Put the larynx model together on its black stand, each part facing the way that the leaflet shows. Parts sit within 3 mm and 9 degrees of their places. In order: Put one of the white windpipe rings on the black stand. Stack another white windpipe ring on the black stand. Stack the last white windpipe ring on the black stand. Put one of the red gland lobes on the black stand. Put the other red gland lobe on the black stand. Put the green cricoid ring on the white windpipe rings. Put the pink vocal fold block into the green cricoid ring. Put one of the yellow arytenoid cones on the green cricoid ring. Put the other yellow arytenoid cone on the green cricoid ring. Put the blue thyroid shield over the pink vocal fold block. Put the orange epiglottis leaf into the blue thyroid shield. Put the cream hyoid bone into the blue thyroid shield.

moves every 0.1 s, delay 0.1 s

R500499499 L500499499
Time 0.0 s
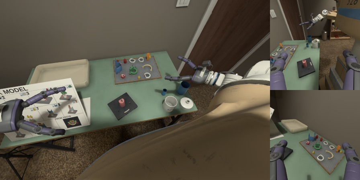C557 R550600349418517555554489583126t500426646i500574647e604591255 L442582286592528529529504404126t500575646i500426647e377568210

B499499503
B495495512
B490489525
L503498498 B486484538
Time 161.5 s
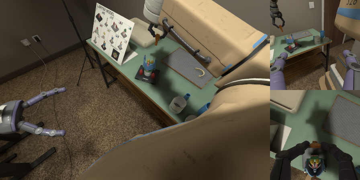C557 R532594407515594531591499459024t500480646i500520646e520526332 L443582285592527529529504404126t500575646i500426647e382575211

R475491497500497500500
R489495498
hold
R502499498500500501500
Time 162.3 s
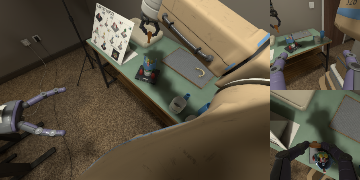C557 R523591407513594532592500462024t500480646i500520646e519523331 L443582285592527529529504404126t500575646i500426647e382575211

B473517500
B461525500
B454528500
B455528500
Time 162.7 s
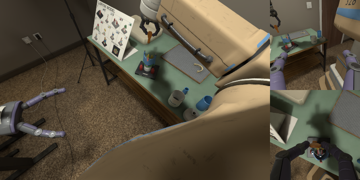C558 R523591406513594532592500462024t500480646i500520646e518523332 L443582284592528529529505404126t500575646i500426647e382575212

B461524500
B472518500
hold
hold
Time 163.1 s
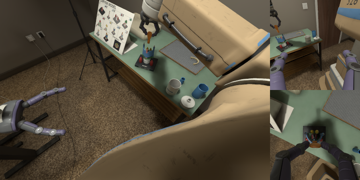C557 R523591407513594532592500462024t500480646i500520646e519524334 L443582286592527529529505404126t500575646i500426647e382575214

hold
hold
hold
hold
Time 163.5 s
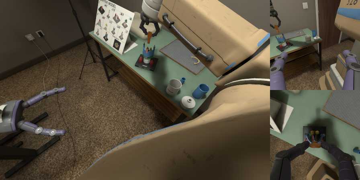C558 R523591407513594531592500462024t500480646i500520646e519523330 L443582285592528529529504404126t500575646i500426647e382575211

hold
hold
hold
hold
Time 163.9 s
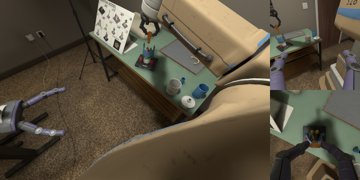C557 R523591407513594532592500462024t500480646i500520646e519523331 L443582285592527529529504404126t500575646i500426647e382575211

hold
R501506499499500499500
R500514501497500497500
R501522501e514511511
R501524500
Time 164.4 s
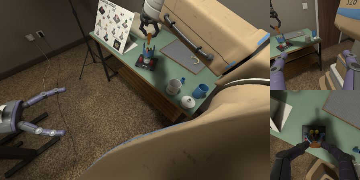C557 R523594407515594530592497462024t500480646i500520646e522525333 L443582285592527529529504404126t500575646i500426647e382575211

R501524497
R501521497
R502512497
hold
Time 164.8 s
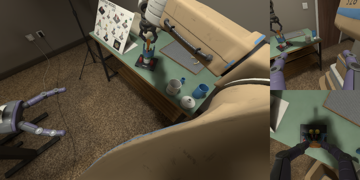C557 R522604407516594529592496462024t500480646i500520646e522530334 L443582285592527529529504404126t500575646i500426647e382575211

hold
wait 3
R503500498
hold
hold
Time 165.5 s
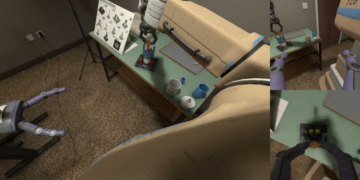C557 R523606408516594529592496462024t500480646i500520646e521531334 L443582285592527529529504404126t500575646i500426647e382575211

hold
R501499497
R500501497
R500502497
R500504497
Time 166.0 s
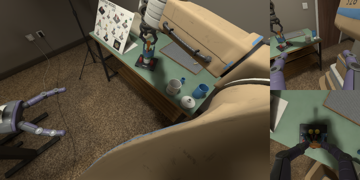C557 R523606407516594529592496462024t500480646i500520646e521531334 L443582285592527529529504404126t500575646i500426647e382575211

R501504497
R501503497
hold
hold
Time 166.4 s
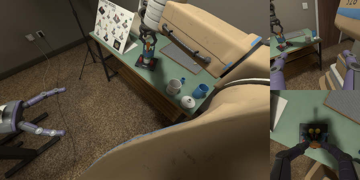C557 R522608407516594529592496462024t500480646i500520646e521532333 L443582285592527529529504404126t500575646i500426647e382575211

hold
R502500498
R502503498
R501505498
R501503498
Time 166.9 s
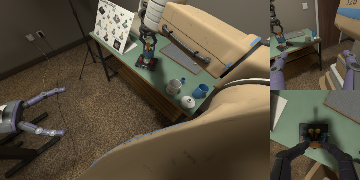C557 R522609407516594529592496462024t500480646i500520646e521533333 L443582285592527529529504404126t500575646i500426647e382575211

hold
R502499497
hold
R501499497
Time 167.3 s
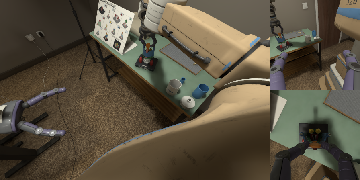C557 R522610407516594529592496462024t500480646i500520646e521534334 L443582285592527529529504404126t500575646i500426647e382575211

hold
Rt500510497i500485495
Rt500503499i500495499
Rt500499500i500501500
Rt500497500i500503500
Rt500495500i500505500
Rt500494500i500506500
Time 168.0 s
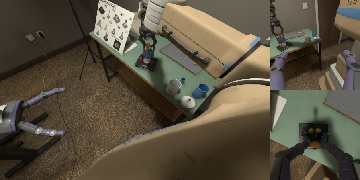C557 R522610407516594529592496462028t500478646i500523647e521534334 L443582285592527529529504404126t500575646i500426647e382575211

Ri500504500
hold
hold
hold
R502482498t500488500i500512500
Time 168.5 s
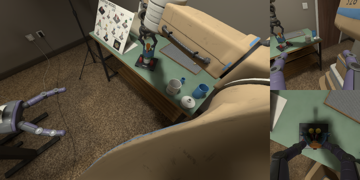C557 R522610407516594529592496462039t500472646i500527647e521534334 L443582285592527529529504404126t500575646i500426647e382575211

R502467498t500476500i500524500
R501461497t500475500i500525500
R501466497
R502479497
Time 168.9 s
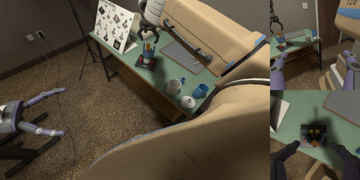C557 R522600407516594529592497462078t500452646i500546647e521528333 L443582285592527529529504404126t500575646i500426647e382575211

R502492497
hold
Ri500501500
hold
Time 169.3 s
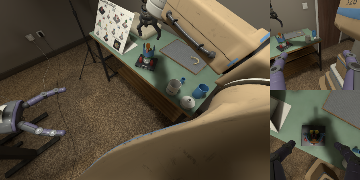C557 R522595407516594529592496462092t500445646i500554647e522525333 L443582285592527529529504404126t500575646i500426647e382575211

R502500498500500501500
R502502500501500502500
R502504502502500504500
R501506505502501506500
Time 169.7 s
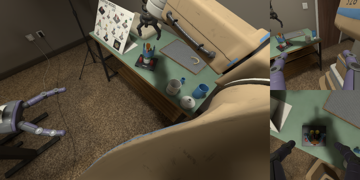C557 R522596408514594530592498462093t500445646i500554647e522525333 L443582285592527529529504404126t500575646i500426647e382575211

R501508507503501509500e507511506
R501510510504501511500e508515507
R500511511505500512500e509517506
R499510512505500514500e509517507
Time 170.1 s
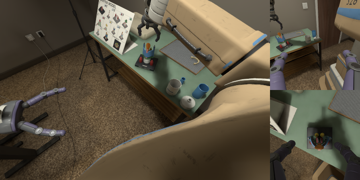C557 R522600412502594534591512461093t500445646i500554647e524528335 L443582285592527529529504404126t500575646i500426647e382575211

R499508511505499515500e508516506
R499507511505498517500e509519506
R496503510505497518500e510520506
R494501506505496519500e511521504
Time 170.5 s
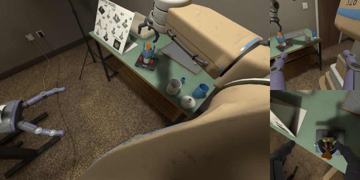C557 R520603418481590540587534464093t500445646i500554647e527535337 L443581285592528529529504404126t500575646i500426647e382575211

R492499502504494519500e511523503
R492497499503492518500e512525503
R499498498505488514500e514527502
R517507499511480505500e518535501
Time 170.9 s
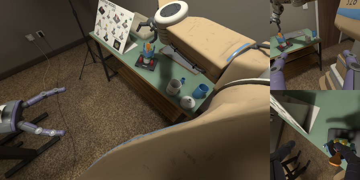C557 R516603419457580541579556473093t500445646i500554647e530544338 L443582285592528529529504404126t500575646i500426647e382575211

R538516499518468493500e527545499
R554527492522455479500e534552495
R561534484522448468500e536550490
R560535478519445464500e535544487
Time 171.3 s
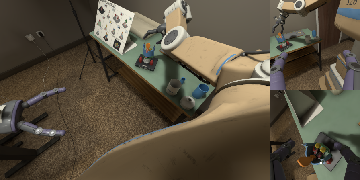C557 R532611418451579535587541528093t500445646i500554647e540561337 L443582285592528529529504404126t500575646i500426647e382575211

R554533473513446465500e533536486
R548530468506448468500e531529486
R542526467501452472500
R538523466497456475500
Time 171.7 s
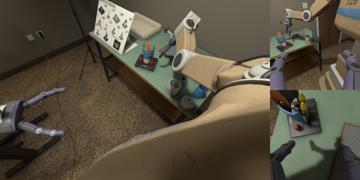C557 R554626407472594518549498587093t500445646i500554647e553578332 L443582285592528529529504404126t500575646i500426647e381575211

R532518469495463478500
R525513474494471483500
R519508480494479488500
R512504487495487493500
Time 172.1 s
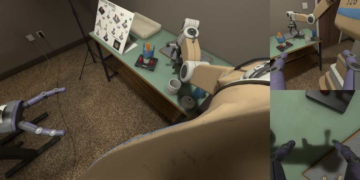C557 R567634395496600503500497600093t500445646i500554647e562585326 L443582285592528529529504404126t500575646i500426647e381575211

R505501494
R501499497
R500498498500500500500
hold
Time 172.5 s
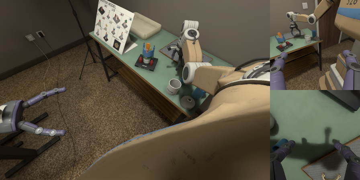C557 R570634392500600500492500600093t500445646i500554647e565586325 L443582285592528529529504404126t500575646i500426647e381575211

hold
hold
R499498500
R498498500
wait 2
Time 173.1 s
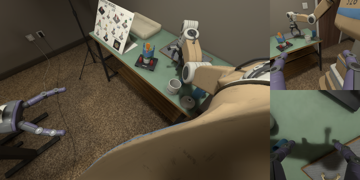C557 R569634393500600500492500600093t500445646i500554647e564586326 L443582285592528529529504404126t500575646i500426647e381575211

R500498499
R500495499 L500496498
R500488499e499490501 L500489499e500490502
R500480499e500481501 L500480499e500481502
R500474499e500476501 L501474498e500476502
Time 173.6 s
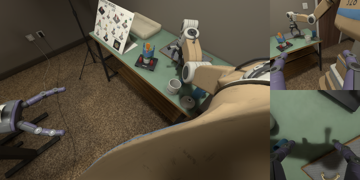C557 R569633393500600500492501600093t500445646i500554647e564585326 L443581285592528529529504404126t500575646i500426647e381575211

R500475498e500477501 L501476498e500478502
R500478498e500478501 L500479498e501479502
R500485498e500481500 L500486499e502482502
hold
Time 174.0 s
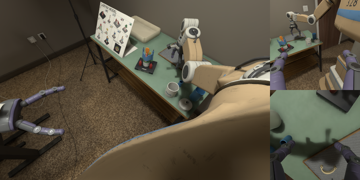C557 R569633393500600500492500600093t500445646i500554647e564585326 L443580285592528529529504404126t500575646i500426647e381574212

hold
R500499499 L500499498
hold
hold
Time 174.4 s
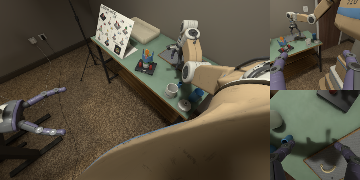C557 R569634393500600499492501600093t500445646i500554647e564585326 L443582285592528529529504404126t500575646i500426647e381575212

B501500499
B505499495
B511498490
B518496484
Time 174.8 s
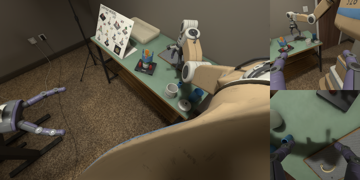C557 R569634393500600500492500600093t500445646i500554647e564585327 L443582285592528529529505404126t500575646i500426647e381575212

B524495478
B529494472
B535493467
B539492464
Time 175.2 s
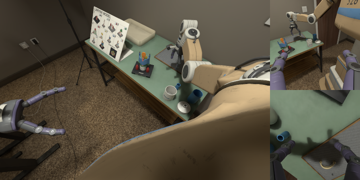C557 R569634394500600500492500600093t500445646i500554647e564585327 L443582286592527529529504404126t500575646i500426647e381575212

B542491462
B543490460
B545490457
B545490457
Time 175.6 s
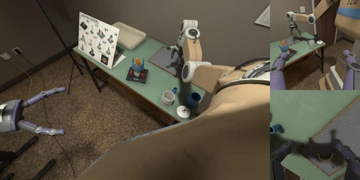C557 R569634393500600500492500600093t500445646i500554647e564585326 L443582285592527529529504404126t500575646i500426647e382575212

B545490458
B544490460
B541491462
B537492465
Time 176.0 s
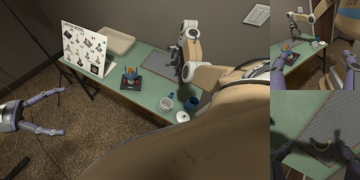C557 R569634393500600500492500600093t500445646i500554647e564585326 L443582285592528529529504404126t500575646i500426647e381575212

L501498497 B533493469
B528494473
B522496479
B517497484
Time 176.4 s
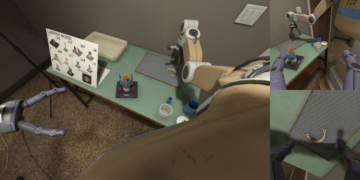C558 R569634393500600500492500600093t500445646i500554647e565585325 L443582285592528529529504404126t500575646i500426647e382575211

B510498491
hold
hold
hold
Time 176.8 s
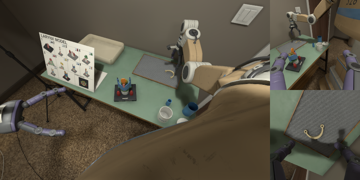C558 R569634393500600500492500600093t500445646i500554647e565585325 L443582285592528529529504404126t500575646i500426647e382575211

hold
hold
hold
hold
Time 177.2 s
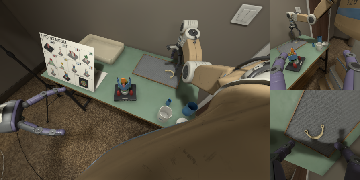C557 R569634393500600500492500600093t500445646i500554647e564585326 L443582285592528529529504404126t500575646i500426647e381575212

hold
R501499498500501506500t500501500
R502500498500501512500
R502501498499501517500
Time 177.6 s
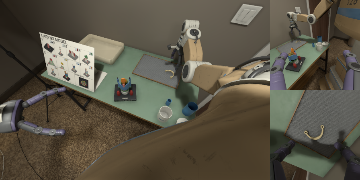C557 R569634393495600499492500600093t500445646i500554647e564585326 L443582285592528529529504404126t500575646i500426647e381575212

R503501498499502518500
R503501498499502519500
R503501497499502519500
R502502496500503513500
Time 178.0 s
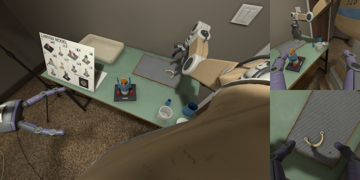C557 R569635393469595498495500600092t500446646i500554647e565582329 L443582285592528529529504404126t500575646i500426647e381575212

R503504496500505505500
R501505496500504493500
R500506496500503485500
R498517496500502484500
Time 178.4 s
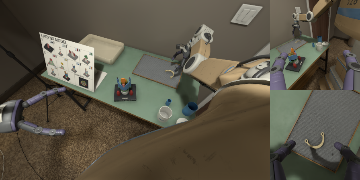C557 R570638392467595500500500600092t500446646i500554647e566582329 L443582285592528529529504404126t500575646i500426647e381575212

R498529497500502487500
R500534498500501492500
R501531499
R501517499
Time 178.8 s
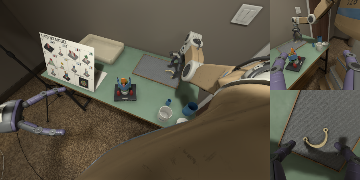C557 R570650392482598500502501600092t500446646i500554647e565586325 L443582285592528529529504404126t500575646i500426647e381575212

R500504498
hold
R499498498
R500499499
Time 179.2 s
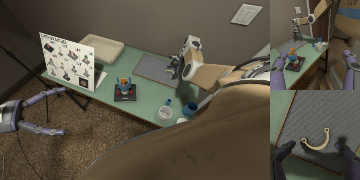C557 R570653391482598500502500600092t500446646i500554647e565586325 L443582285592528529529504404126t500575646i500426647e381575212

R500504499
R500508499501501500500
R499511498
R499511498
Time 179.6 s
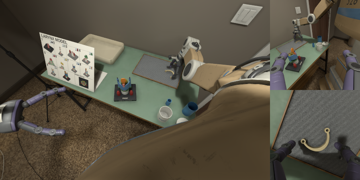C557 R570656392482598501503500600092t500446646i500554647e565585326 L443582285592528529529504404126t500575646i500426647e381575212

R500509498
R500507499
R500504499
hold
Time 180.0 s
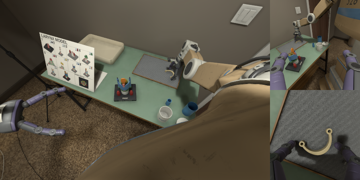C557 R570661392482598501503500600092t500446646i500554647e566584327 L443582285592528529529504404126t500575646i500426647e381575212

R500498498
hold
Rt500504500i500495500
hold
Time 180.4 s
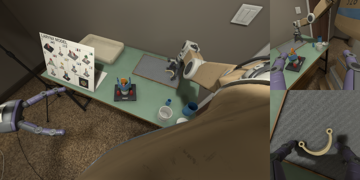C557 R570661392482598501503499600092t500446646i500554647e566584327 L443582285592528529529504404126t500575646i500426647e381575212

Rt500504500
Ri500495500
Rt500502500i500495500
Rt500502500i500495500
Rt500503500i500495500
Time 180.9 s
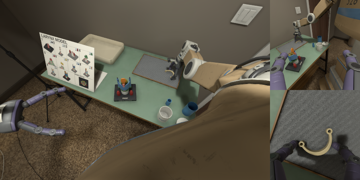C557 R570661392482598501503499600081t500450646i500547647e566584327 L443582285592528529529504404126t500575646i500426647e381575212

Rt500503500i500495500
Rt500503500i500495500
Rt500502500i500495500
Rt500508500i500487499
Rt500513499i500480497
R500495499t500514499i500480497
